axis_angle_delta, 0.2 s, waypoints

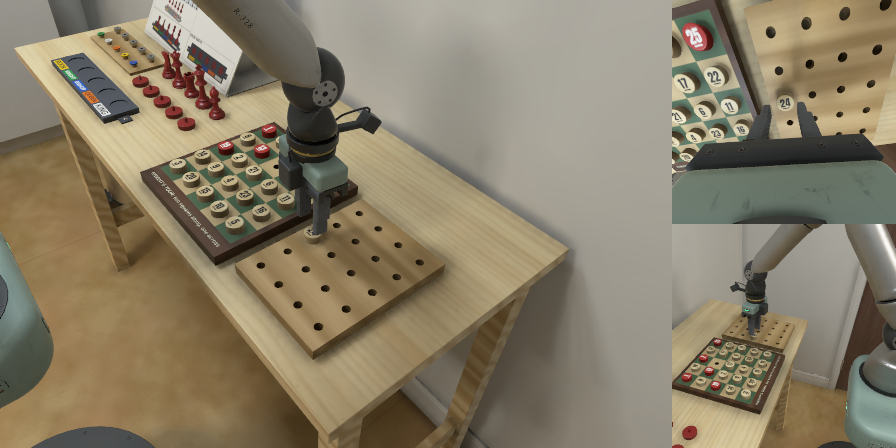R 513 -112 63, 0 0 -100, -11 -99 0, 37. Camera 159 -577 588, 48 56 -68, 78 -63 4

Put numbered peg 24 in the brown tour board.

position: 0.1 -0.2 -0.2; rotation: -0.25 -0.21 0.95 1.3
